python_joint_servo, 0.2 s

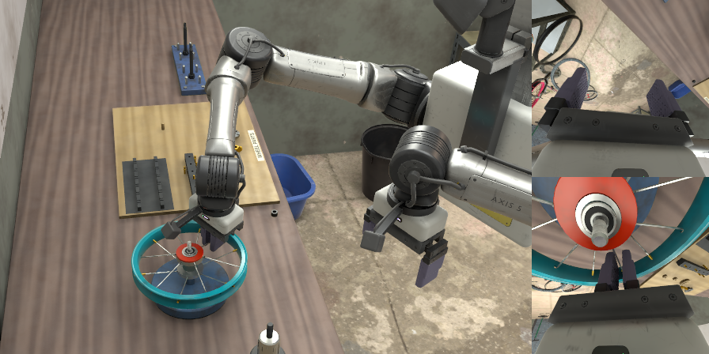R joints 110 37 -117 92 -76 85 39, 561 -241 937, -7 -15 -99, 18 -97 13, 10. L joints 122 32 -98 94 118 -97 62, 500 136 1140, 0 0 -100, 0 -100 0, 94. Torso joints 224. Base. Camera 1156 561 1830, -54 -60 -60, -77 64 5
right.servo_j([1.924, 0.641, -2.037, 1.599, -1.334, 1.481, 0.684])
right.gripper.move(0.010)
left.servo_j([2.134, 0.558, -1.713, 1.644, 2.057, -1.698, 1.083])
left.gripper.move(0.094)
torso.move(0.224)
base.move(0.000, 0.000, 0.000)

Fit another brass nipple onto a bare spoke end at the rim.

right.servo_j([1.923, 0.642, -2.036, 1.598, -1.333, 1.481, 0.682])
